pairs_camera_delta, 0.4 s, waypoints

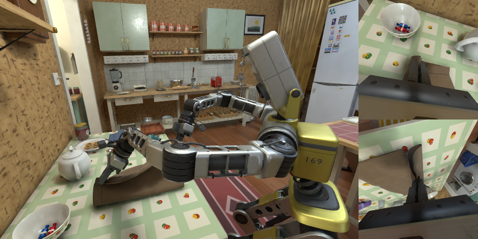R -19 133 754, -36 92 -11, 37 3 -93, 4. L -300 233 661, -59 81 1, -34 -26 90, 4. Base. Camera 1268, -4 -95 -31

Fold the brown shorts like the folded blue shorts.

R: position x=-21 y=-6 z=+58 rotation rx=-4.1 ry=+6.2 rz=-2.1 grip=+2 | L: position x=-14 y=-3 z=+35 rotation rx=-3.2 ry=+0.0 rz=+0.1 grip=-4 | base forward=+0 left=+0 turn_left=+0.0
